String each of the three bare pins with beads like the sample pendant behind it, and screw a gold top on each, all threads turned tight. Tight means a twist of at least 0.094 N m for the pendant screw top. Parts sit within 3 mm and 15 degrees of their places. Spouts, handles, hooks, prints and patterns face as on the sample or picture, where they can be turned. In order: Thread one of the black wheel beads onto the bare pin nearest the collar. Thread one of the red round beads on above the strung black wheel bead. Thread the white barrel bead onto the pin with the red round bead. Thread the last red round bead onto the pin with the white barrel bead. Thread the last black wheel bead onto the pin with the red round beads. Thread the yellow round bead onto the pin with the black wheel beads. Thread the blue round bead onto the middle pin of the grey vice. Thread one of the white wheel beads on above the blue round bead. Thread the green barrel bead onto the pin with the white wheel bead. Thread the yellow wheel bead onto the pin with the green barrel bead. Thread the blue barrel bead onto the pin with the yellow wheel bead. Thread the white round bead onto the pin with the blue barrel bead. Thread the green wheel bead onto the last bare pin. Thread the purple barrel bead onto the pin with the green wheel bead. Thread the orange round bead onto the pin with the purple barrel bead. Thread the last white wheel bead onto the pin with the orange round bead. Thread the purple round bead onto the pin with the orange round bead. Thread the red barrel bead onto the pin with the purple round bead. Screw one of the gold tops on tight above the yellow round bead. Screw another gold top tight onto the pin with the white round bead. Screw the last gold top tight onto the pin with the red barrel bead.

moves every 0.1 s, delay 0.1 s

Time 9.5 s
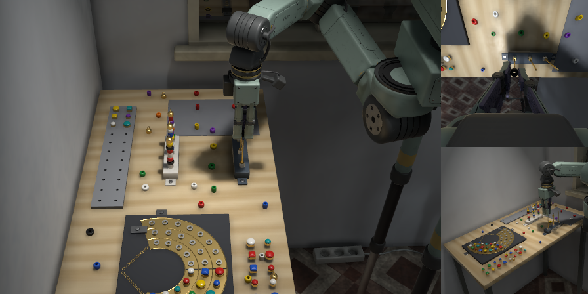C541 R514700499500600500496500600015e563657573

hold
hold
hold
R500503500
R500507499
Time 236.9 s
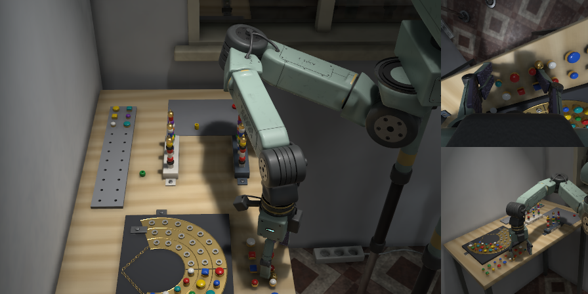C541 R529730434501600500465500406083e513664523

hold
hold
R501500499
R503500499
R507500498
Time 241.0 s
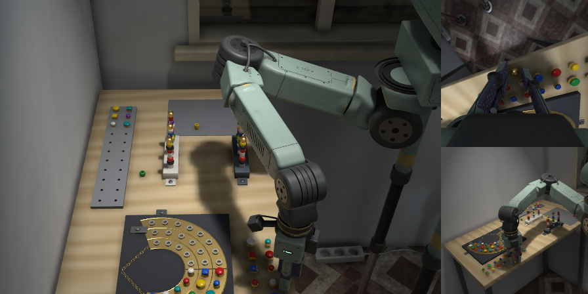C541 R535729419501600500468500405027e509662506

hold
R500501500
R500500500500500500473
hold
hold
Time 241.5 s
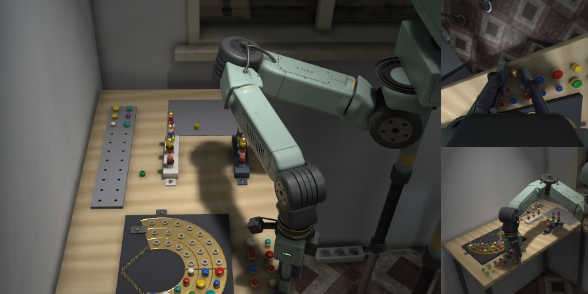C541 R535729419501600500468500405027e509662506

R500500500
hold
hold
hold
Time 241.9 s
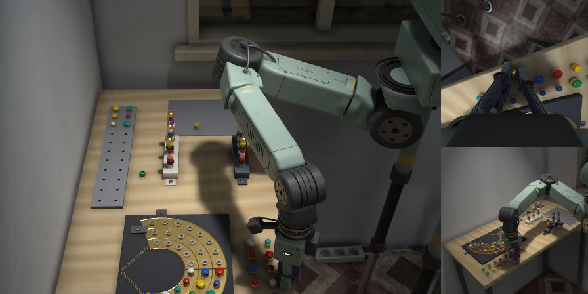C541 R535729419501600500468500405011e509662506

hold
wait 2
R502493504500497500500
R503485509500494500500
R504480518500488500500
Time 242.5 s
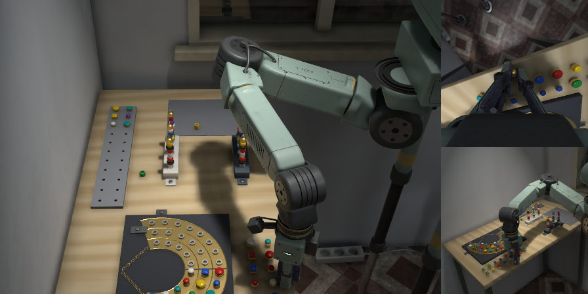C541 R535729420501600500469500405011e509662506

R503480524500483500500
R502481529500480500500
R501483530501479500500
R500484531501480500500e508506530
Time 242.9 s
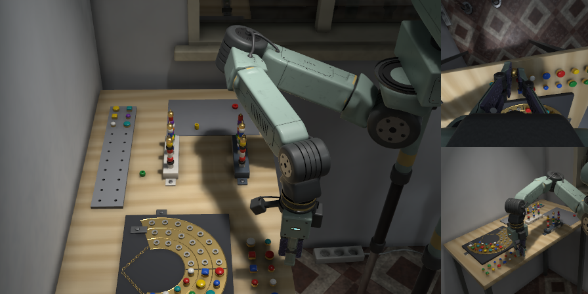C541 R537720429500600499491499400010e512660516

R498485531501480500500e508510530
R497486531500480500500
R496487532500479500500
R495487532501479500500e515505531
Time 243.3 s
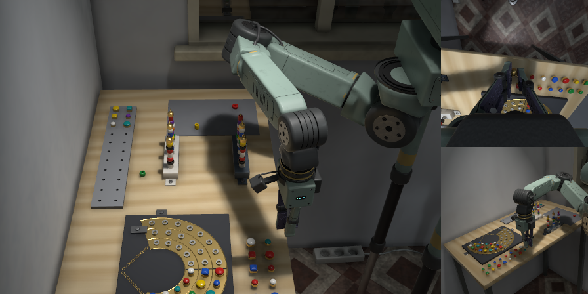C541 R536714442500600499520499402010e516664529

R494487532501479500500e520496533
R494488531501480500500e523492533
R494488531500480500500e526492532
R493489532500480500500e528495533
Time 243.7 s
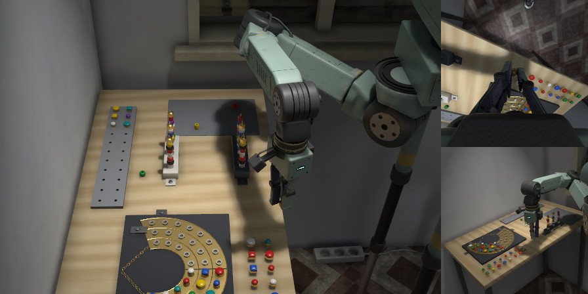C541 R534709455500600499547500412010e524664543

R492489532501479500500e529492530
R492489532501479500500e533488529
R492489532501479500500e532492527
R491490532500480500500e532496525
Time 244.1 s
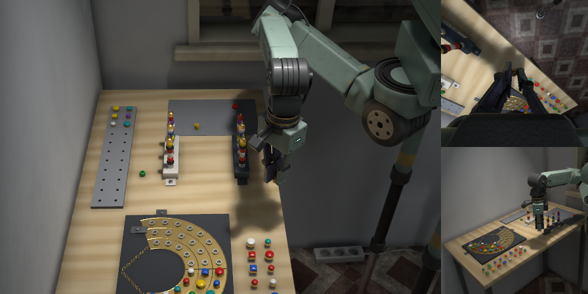C541 R531704468500600500571500430010e536661556

R491491532500480500500e534494523
R490491533500479500500e537490521
R490491532501479500500e534491518
R490491532501479500500e530496516
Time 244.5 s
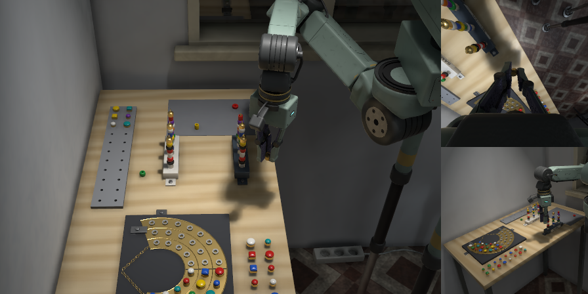C541 R527700481500600499588499453010e550658567

R490493531500480500500e529497513
R489493532500480500500e532493512
R489493533501479500500e528497511
R489494533501479501500e526498509
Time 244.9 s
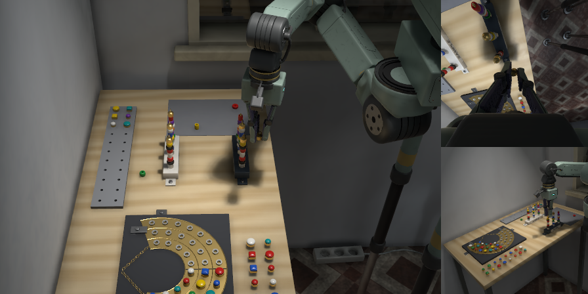C541 R523697494501600499598499480010e563657573

R489496532500479500500e523501508
R489497533500479500500e523498506
R489498532501480500500e518500505
R489501532501480501500e520498504
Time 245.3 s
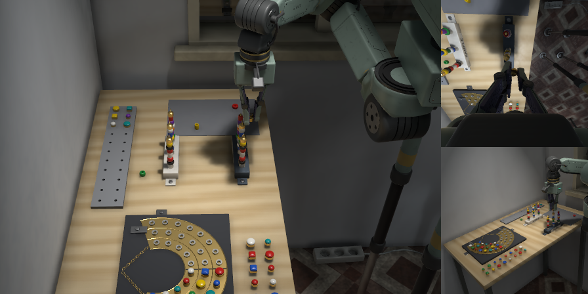C541 R518695508501600499600499510010e573657576

R490505532500480500500e517502504
R493511526500482500500e516502504
R495514518500485501500e513500502
R498512509501491501500e509498501
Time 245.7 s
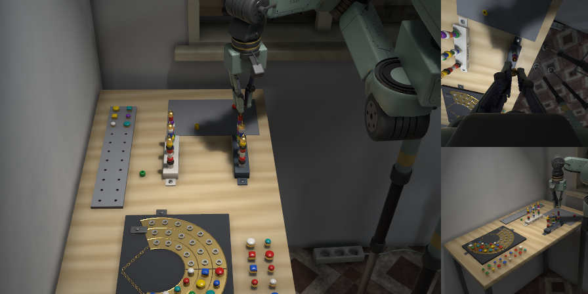C541 R514697521501600499593499536010e580657578

R499507503501494500500
R500503500500485500500
R500501500500473500500e499503501
R500500500500463500500e500500500
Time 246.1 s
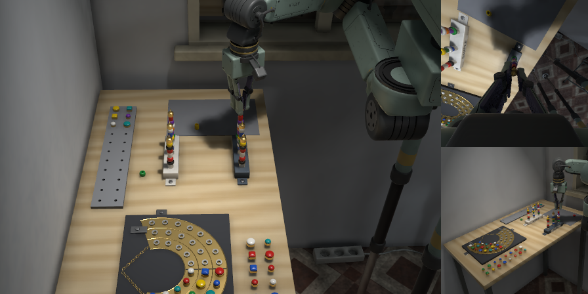C541 R513700523500600500586500551010e582658579

R500499500500457500500e501496499
R500500500500455500500e500500500
R500500500500455500500e501498500
R500500499500462500500e502496499
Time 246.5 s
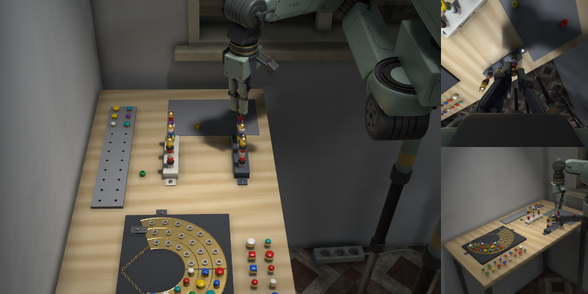C541 R513700523500600500545500589010e582658579

R500500500500472500500
R500500500500484500500
hold
hold
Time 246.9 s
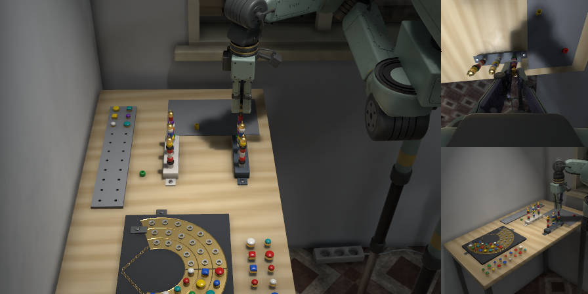C541 R513700523500600500505500600010e582658579

hold
R499503500500498500500
R499506500500496500500
R499507500
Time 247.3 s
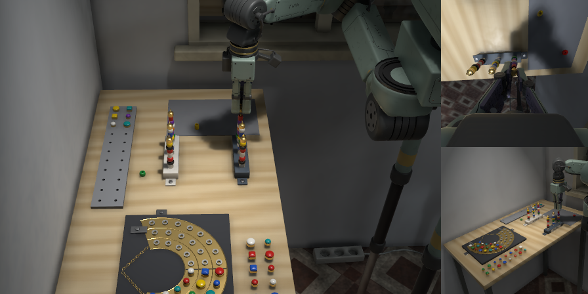C541 R513701523500600500502500600010e581659579

R500505500
R500503500
R500502500
R500502500
